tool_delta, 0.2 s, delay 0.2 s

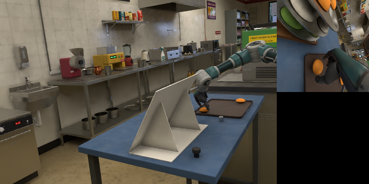R 347 400 1397, 36 93 10, -27 0 96, 44, tips 15 6 124, 15 87 126, 7 43 74, -9 40 66, -22 40 59. Base. Camera 440, -2 20 98, 100 9 0

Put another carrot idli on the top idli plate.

R507500515500500500501t500500500i500500500m500500499r500500500l500500500 B500500500
